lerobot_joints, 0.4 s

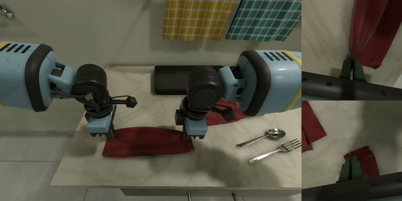R joints 136 32 -106 115 95 -78 -9, 453 -116 816, 0 -1 -100, -100 1 0, 4. L joints 144 33 -116 115 -80 70 -14, 459 136 815, 0 0 -100, -100 0 0, 7. Torso joints 301. Base. Head 0 45. Camera 228 0 1204, 71 0 -71, 0 -100 0
{"right_j1.pos": 135.8, "right_j2.pos": 32.4, "right_j3.pos": -105.8, "right_j4.pos": 114.7, "right_j5.pos": 95.3, "right_j6.pos": -77.8, "right_j7.pos": -9.3, "right_grip.pos": 3, "left_j1.pos": 144.4, "left_j2.pos": 32.8, "left_j3.pos": -116.5, "left_j4.pos": 114.6, "left_j5.pos": -79.6, "left_j6.pos": 69.8, "left_j7.pos": -14.1, "left_grip.pos": 6, "t1.pos": 300.7, "forward.pos": 0.0, "left.pos": 0.0, "turn_left.pos": 0.0, "pan.pos": 0.1, "tilt.pos": 44.9}

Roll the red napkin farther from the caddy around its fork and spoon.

{"right_j1.pos": 138.1, "right_j2.pos": 32.4, "right_j3.pos": -106.1, "right_j4.pos": 114.2, "right_j5.pos": 97.6, "right_j6.pos": -78.0, "right_j7.pos": -10.3, "right_grip.pos": 2, "left_j1.pos": 146.4, "left_j2.pos": 32.8, "left_j3.pos": -116.4, "left_j4.pos": 114.2, "left_j5.pos": -77.5, "left_j6.pos": 70.4, "left_j7.pos": -15.2, "left_grip.pos": 5, "t1.pos": 299.7, "forward.pos": 0.0, "left.pos": -0.1, "turn_left.pos": 0.0, "pan.pos": 0.1, "tilt.pos": 44.9}
